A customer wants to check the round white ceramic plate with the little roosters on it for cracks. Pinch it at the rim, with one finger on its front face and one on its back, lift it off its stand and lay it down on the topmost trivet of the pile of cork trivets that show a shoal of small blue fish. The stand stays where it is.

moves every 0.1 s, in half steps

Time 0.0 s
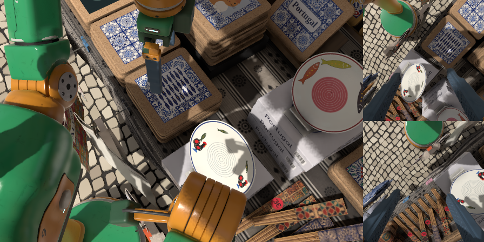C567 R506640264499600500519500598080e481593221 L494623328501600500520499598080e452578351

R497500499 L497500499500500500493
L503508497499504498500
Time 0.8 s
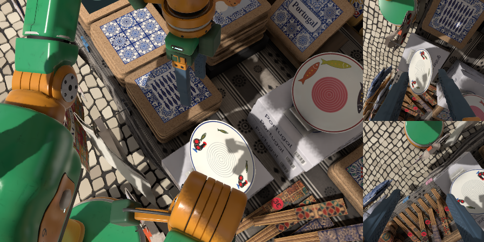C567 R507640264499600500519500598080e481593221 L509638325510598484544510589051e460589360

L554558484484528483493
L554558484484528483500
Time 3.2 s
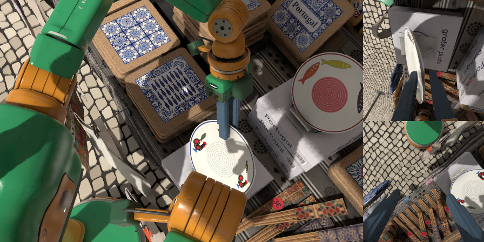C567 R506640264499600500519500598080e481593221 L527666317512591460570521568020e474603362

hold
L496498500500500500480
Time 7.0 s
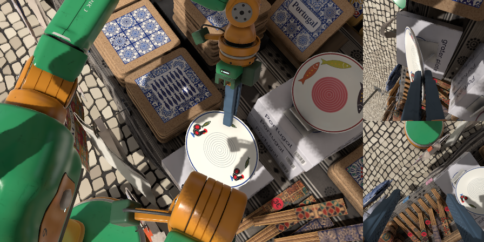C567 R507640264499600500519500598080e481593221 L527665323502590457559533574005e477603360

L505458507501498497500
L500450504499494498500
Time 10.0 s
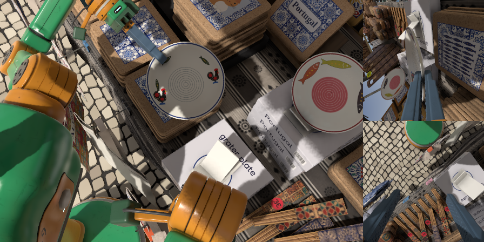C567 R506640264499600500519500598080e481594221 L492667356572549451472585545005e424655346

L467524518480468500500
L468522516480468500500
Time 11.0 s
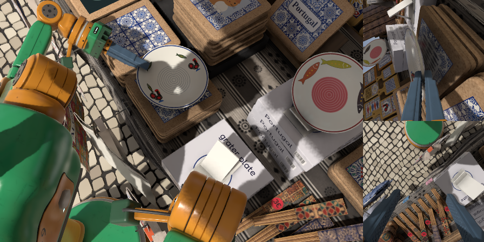C567 R506640264499600500519500598080e481594221 L484683362587540470462592513005e419661329

hold
hold
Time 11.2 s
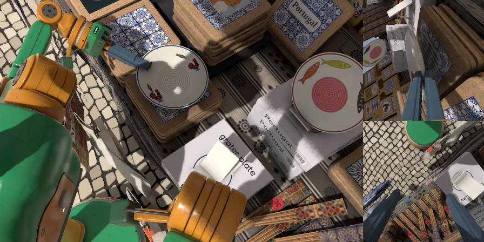C567 R506640264499600500519500598080e481594221 L483682362587540470462592513005e419661329

L500506494
L502516490
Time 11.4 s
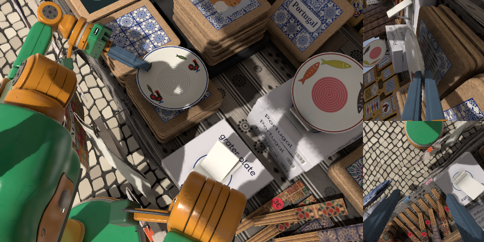C567 R506640264499600500519500598080e481594221 L484684361587540470462592513005e419661329

L502520488497500499500
L502520488
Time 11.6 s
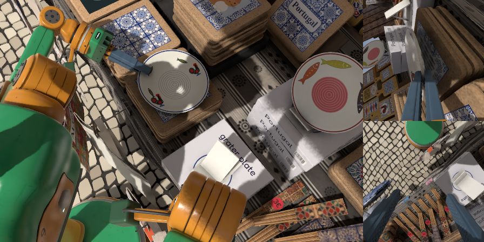C567 R506640264499600500519500598080e481594221 L484686360587540470462592512005e420662328

L501516493
L498510496
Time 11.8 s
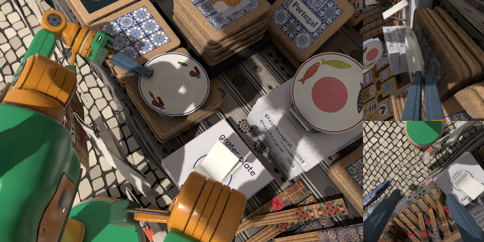C567 R506640264499600500519500598080e481594221 L485688359587539470462592512005e420663327

L497504499
hold
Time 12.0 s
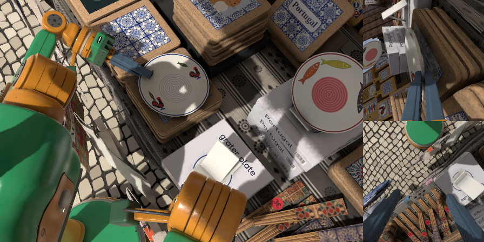C567 R506640264499600500519500598080e481594221 L484688359587540470462592512005e420663327

hold
L497498499500500500510
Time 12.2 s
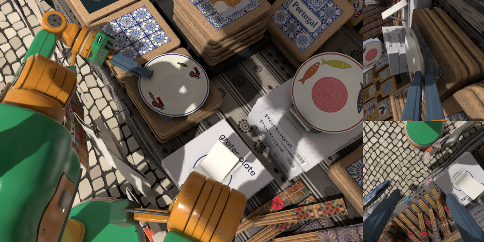C567 R506640264499600500519500598080e481594221 L484688359587540470462592512005e420663327

L497498499500500500508
L492498501
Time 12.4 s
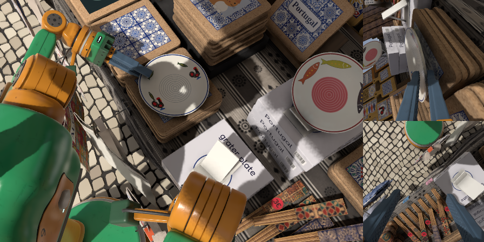C567 R506640264499600500519500598080e481594221 L484688359587540470462592512013e420663327

L484498503
L478498505
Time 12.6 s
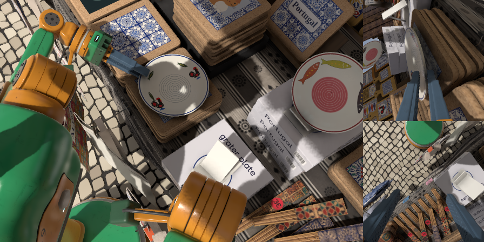C567 R506640264499600500519500598080e481594221 L482688360587540470462592512013e420662328

L476498506
L473498507
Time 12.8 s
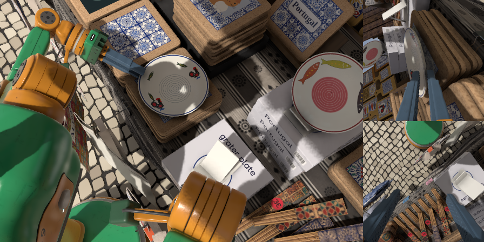C567 R506640264499600500519500598080e481594221 L480688361587539470462592512013e419661328

L467496510502500499500
L465474510
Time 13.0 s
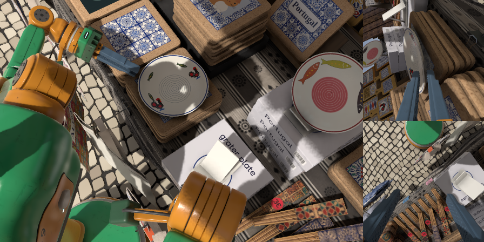C567 R506640264499600500519500598080e481594221 L476687362587539470463592512013e418660329

L469448509
L476428506
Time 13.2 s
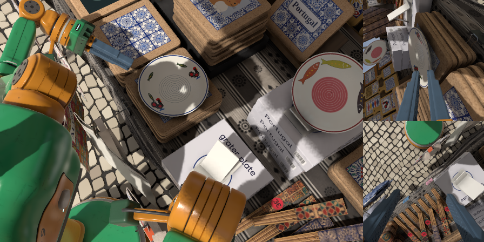C567 R506640264499600500519500598080e481594221 L474682363587540470462592512013e416658330

L484420503500500500540
L488428498500502500540
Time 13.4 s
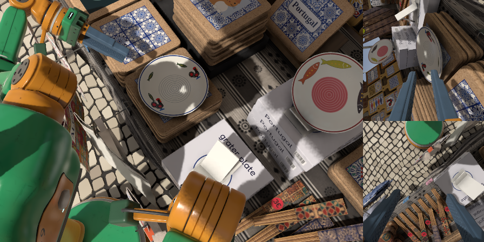C567 R506640264499600500519500598080e481594221 L471672364587541471461591513036e413655331

L493446499499502498540
L496470500499500498534
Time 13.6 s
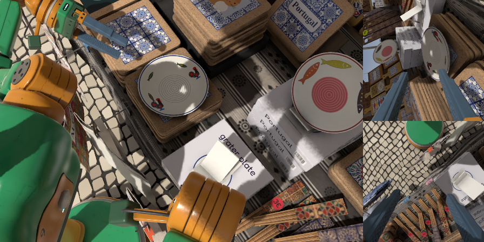C567 R506640264499600500519500598080e481594221 L471668364586541470461591513053e411653332

L497488499499500498500
hold
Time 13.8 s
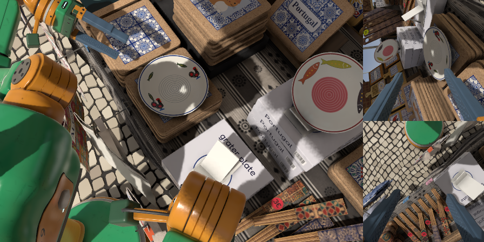C567 R506640264499600500519500598080e481594221 L471667364587540470462592512080e411652332

hold
hold
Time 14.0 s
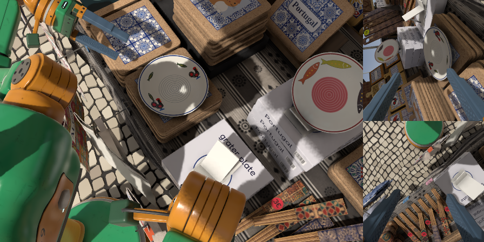C567 R506640264499600500519500598080e481594221 L471667364587540470462592512080e411652332

hold
hold
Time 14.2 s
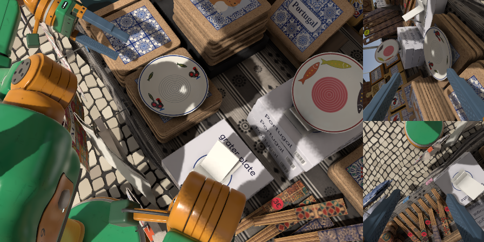C567 R506640264499600500519500598080e481594221 L471667364587540470462592512080e411652332

hold
hold
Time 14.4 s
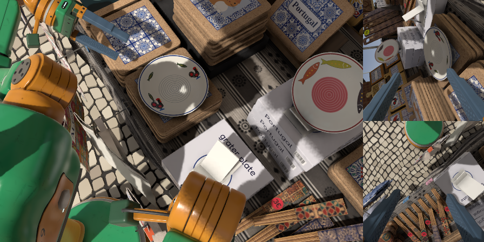C567 R506640264499600500519500598080e481594221 L471667364587540470462592512080e411652332

hold
hold
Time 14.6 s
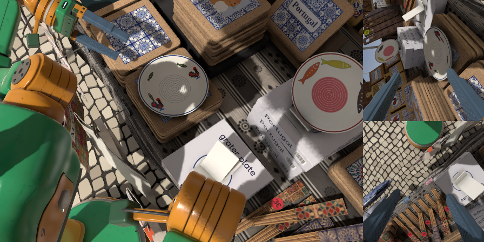C567 R506640264499600500519500598080e481594221 L471667364587540470462592512080e411652332

done
